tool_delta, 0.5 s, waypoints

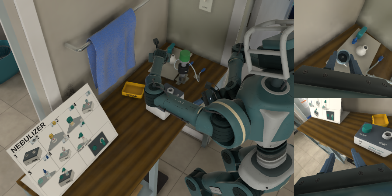R 210 1062 893, -78 62 -7, -9 0 100, 51. L 70 1116 1321, 0 70 71, 100 0 0, 36. Base. Camera 1196, 0 74 68, 100 -1 0

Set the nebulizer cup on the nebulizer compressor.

R500500501500500500500 L486510401501500499491 B500500500
